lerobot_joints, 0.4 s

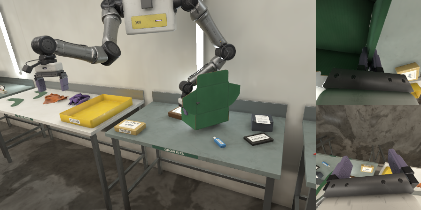R joints 49 -11 35 73 -32 -105 -31, 629 -333 486, 8 0 -100, 1 -100 0, 94. L joints -9 39 -66 100 5 -61 100, 116 201 134, 3 2 -100, 52 -86 0, 9. Torso joints 743. Base. Camera 1422 249 710, -92 -17 -36, -14 99 -9
{"right_j1.pos": 48.7, "right_j2.pos": -10.6, "right_j3.pos": 35.4, "right_j4.pos": 73.1, "right_j5.pos": -31.9, "right_j6.pos": -105.4, "right_j7.pos": -31.0, "right_grip.pos": 100, "left_j1.pos": -8.5, "left_j2.pos": 38.8, "left_j3.pos": -66.4, "left_j4.pos": 99.7, "left_j5.pos": 5.4, "left_j6.pos": -61.1, "left_j7.pos": 100.2, "left_grip.pos": 10, "t1.pos": 742.9, "forward.pos": 0.0, "left.pos": 0.0, "turn_left.pos": 0.0}

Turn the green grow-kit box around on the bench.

{"right_j1.pos": 48.7, "right_j2.pos": -10.6, "right_j3.pos": 35.4, "right_j4.pos": 73.1, "right_j5.pos": -31.9, "right_j6.pos": -105.4, "right_j7.pos": -31.0, "right_grip.pos": 100, "left_j1.pos": -5.5, "left_j2.pos": 38.0, "left_j3.pos": -76.6, "left_j4.pos": 100.8, "left_j5.pos": 1.1, "left_j6.pos": -62.5, "left_j7.pos": 85.6, "left_grip.pos": 0, "t1.pos": 742.8, "forward.pos": 0.0, "left.pos": 0.1, "turn_left.pos": 0.0}
